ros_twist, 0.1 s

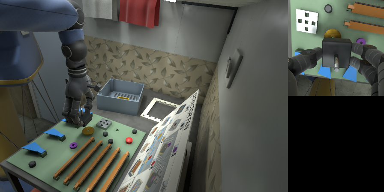R 418 -498 107, 1 0 -100, -54 -84 0, 49, tips 0 -36 176, 15 36 178, -15 36 178. Base. Camera 460 -1049 521, 31 81 -50, 95 -29 11

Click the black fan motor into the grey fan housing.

twist: {linear: {x: 0.033, y: 0.036, z: 0.010}, angular: {x: 0.03, y: 0.02, z: 0.09}}
gripper: {position: 0.035}
thumb: {thumb_x: 0.000, thumb_y: 0.000, thumb_z: 0.000}
index: {index_x: 0.000, index_y: 0.000, index_z: 0.000}
middle: {middle_x: 0.000, middle_y: 0.000, middle_z: 0.000}
cmd_vel: {linear: {x: 0.000, y: 0.000}, angular: {z: 0.00}}
